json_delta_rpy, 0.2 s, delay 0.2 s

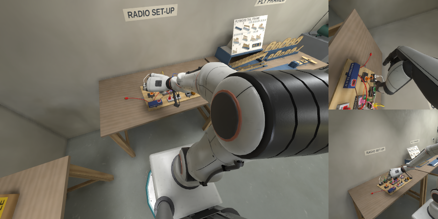R 568 71 177, 64 -1 -76, 23 96 18, 47, tips 22 22 174, 21 117 178, 9 62 105, -14 57 94, -30 55 85. Base. Camera 11 138 715, 57 -14 -81, -25 -97 0

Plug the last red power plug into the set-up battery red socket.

{"arm": {"position": {"x": 13.3, "y": 32.2, "z": -1.7}, "rotation": {"roll": 4.3, "pitch": 5.1, "yaw": -8.7}, "grip": 0.20, "thumb": {"thumb_x": 1.6, "thumb_y": 5.4, "thumb_z": -5.7}, "index": {"index_x": 1.7, "index_y": -8.1, "index_z": -8.8}}}
